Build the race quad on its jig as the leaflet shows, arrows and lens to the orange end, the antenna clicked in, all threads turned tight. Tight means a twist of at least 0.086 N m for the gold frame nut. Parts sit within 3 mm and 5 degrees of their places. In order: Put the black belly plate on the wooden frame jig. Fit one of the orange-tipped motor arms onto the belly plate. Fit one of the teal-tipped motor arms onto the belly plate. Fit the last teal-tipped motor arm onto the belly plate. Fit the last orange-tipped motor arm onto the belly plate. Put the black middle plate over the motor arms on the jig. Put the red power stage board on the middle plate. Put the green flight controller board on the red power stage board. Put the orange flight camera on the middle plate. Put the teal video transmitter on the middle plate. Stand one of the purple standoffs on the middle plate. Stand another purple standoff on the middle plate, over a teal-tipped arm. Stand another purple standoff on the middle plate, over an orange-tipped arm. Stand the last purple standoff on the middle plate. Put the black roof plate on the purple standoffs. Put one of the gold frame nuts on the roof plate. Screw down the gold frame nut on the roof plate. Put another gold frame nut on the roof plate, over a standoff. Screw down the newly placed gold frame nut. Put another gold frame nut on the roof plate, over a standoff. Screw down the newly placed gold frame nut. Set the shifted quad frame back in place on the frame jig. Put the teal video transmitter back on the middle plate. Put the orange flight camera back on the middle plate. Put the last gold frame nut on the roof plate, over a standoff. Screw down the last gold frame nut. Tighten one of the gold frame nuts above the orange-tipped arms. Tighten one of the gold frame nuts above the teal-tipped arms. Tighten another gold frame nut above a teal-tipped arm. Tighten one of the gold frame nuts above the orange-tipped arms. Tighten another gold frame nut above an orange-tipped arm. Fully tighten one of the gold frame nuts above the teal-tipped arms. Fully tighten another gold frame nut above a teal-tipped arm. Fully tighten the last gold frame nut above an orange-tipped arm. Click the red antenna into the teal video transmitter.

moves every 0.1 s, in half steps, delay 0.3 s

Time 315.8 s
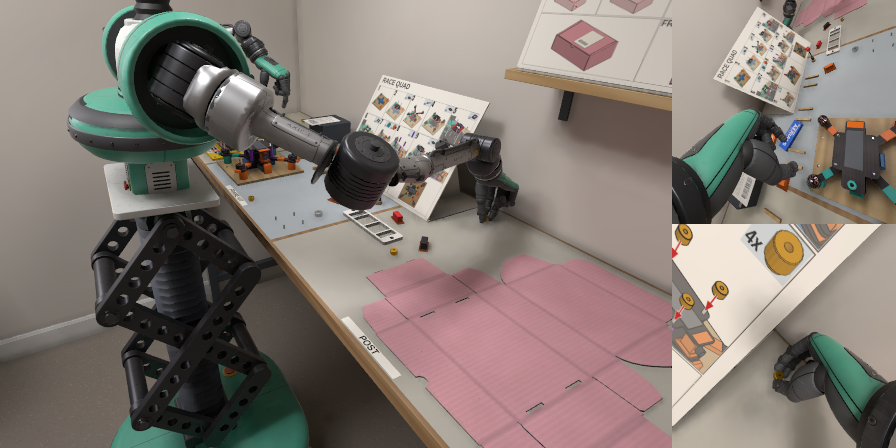C527 R589616490500600500573500568008t515533625i524557626m507553626r490540565l479539559e512558415 L455574597500600500407500537021t515478625i515428625m506457574r490460566l478461560e354528587

Rl501501498
Rr500500497l500500498
Rl500500498
R500500500r500501497l500500498
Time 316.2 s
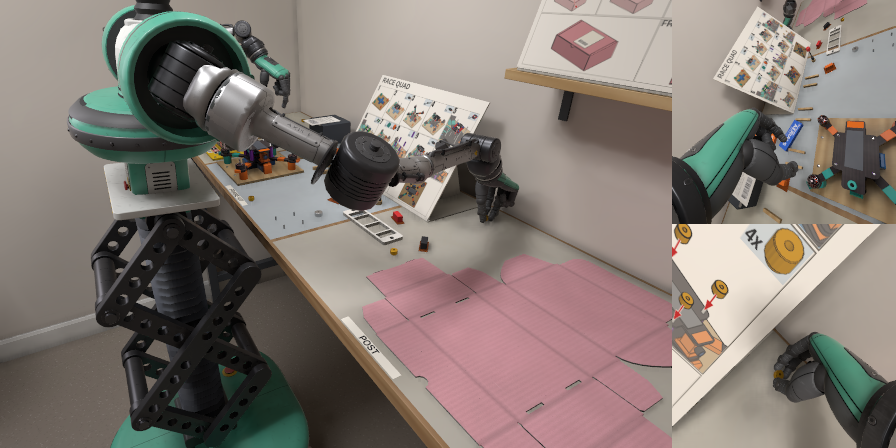C527 R590616490500600500573500568006t515534625i524557626m506553626r490540561l479540555e512558415 L455574597500600500407500537021t515478625i515428625m506457574r490460566l478461560e354528587

R501490498
R497470496l500501498
R491448495e505478478
R468448483t500513496r500501499e498478453
R433468464e482486420
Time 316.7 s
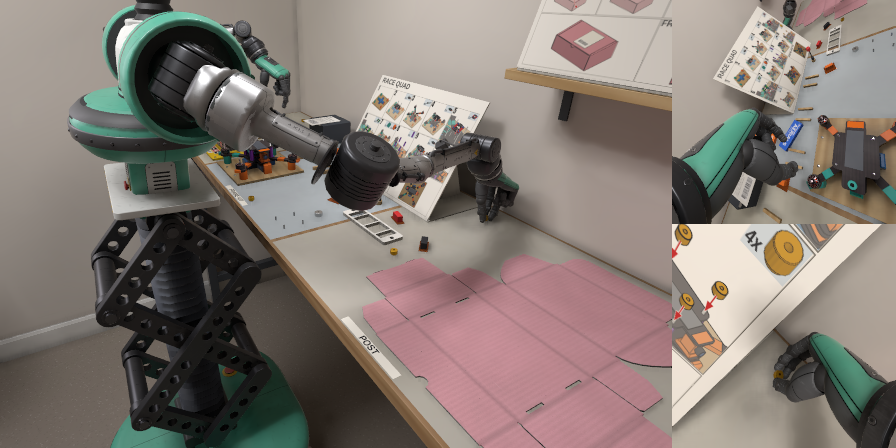C527 R590615490500600500573500568006t515534625i524557626m506553626r490540558l479540552e512558415 L455574597500600500407500537021t515478625i515428625m506457574r490460566l478461560e354528587

R406486451499496502500e467488401
R391494450499494502500r500501499l500501500e459480398
R384494462499484502500
R379494485499468502500
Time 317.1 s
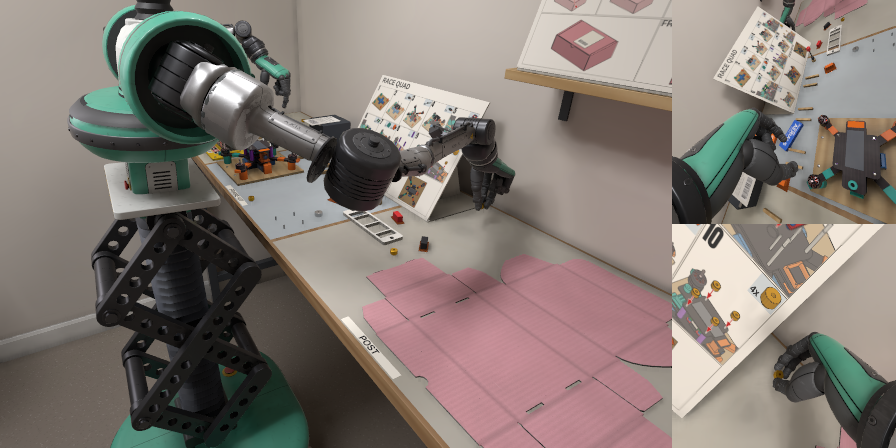C527 R583606486501600500573499568006t515534625i524557626m506553626r490541557l478541551e510554405 L455574597500600500407500537021t515478625i515428625m506457574r490460566l478461560e354528587

R383490510501454503500
R394488527501446503500
R408486539500442500500
R418486547500440500500
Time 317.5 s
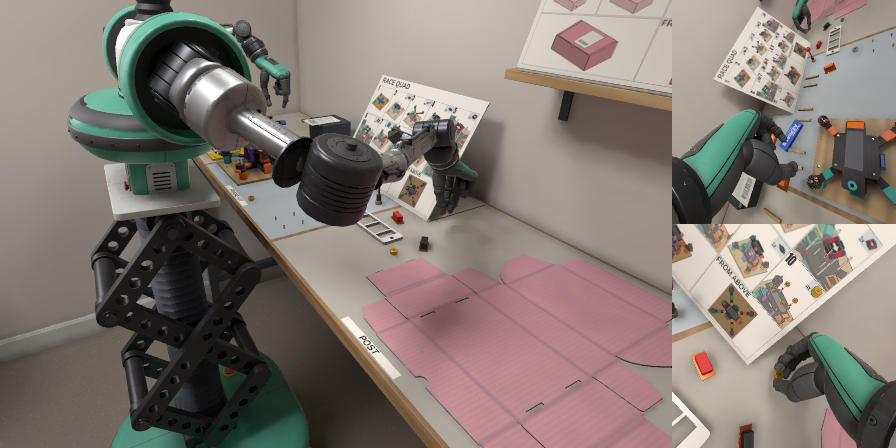C527 R558605479501600500564499577006t515534625i524557626m506553626r490542556l478542551e502549386 L455573597500600500407500537021t515478625i515428625m506457574r490460566l478461560e354528587

R424484552501440503500
R427484551501442503500
R429484552500442500500
R429486552500442500500
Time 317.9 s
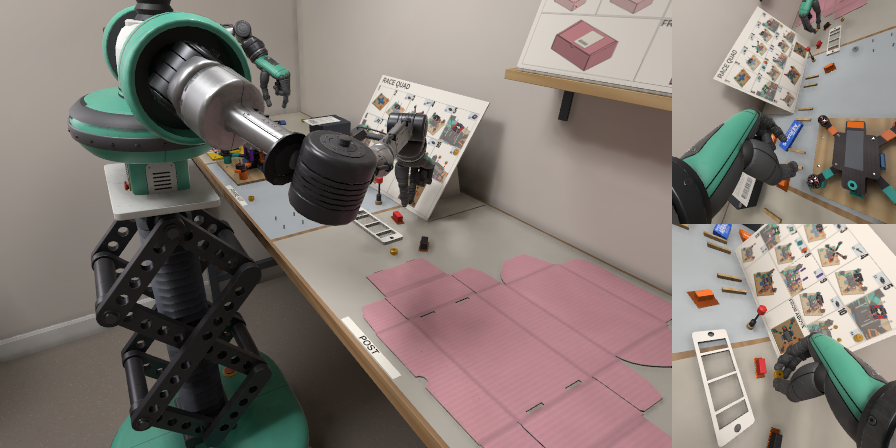C527 R538602486501600500528499596006t515534625i524557626m506553626r490542556l478542551e501548384 L455574597500600500407500537021t515478625i515428625m506457574r490460566l478461560e354528587

R429484552502442501500
R429484551502442501500e525514559
R429484551500442500500
R429484551500442500500
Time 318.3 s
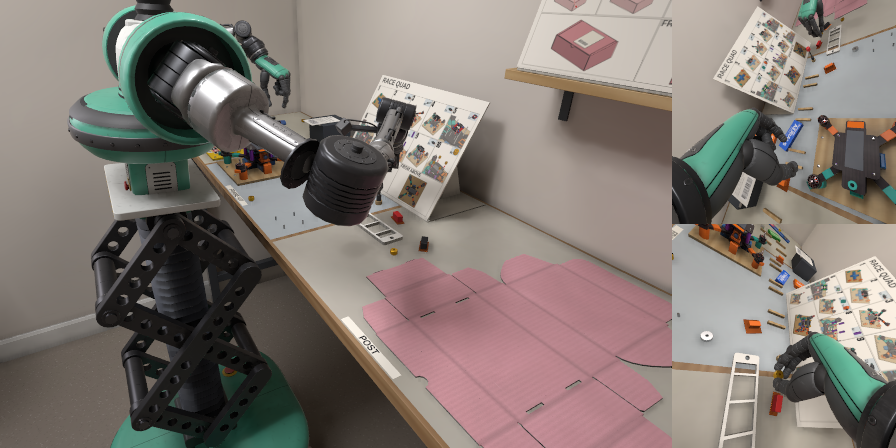C527 R522598497501600500485500599006t515534625i524557626m506553626r490542556l478542551e505553393 L455574597500600500407500537021t515478625i515428625m506457574r490460566l478461560e354528587

R429486551500442500500
R429484552502442501500
R429484552501442503500
R429484551499444502500
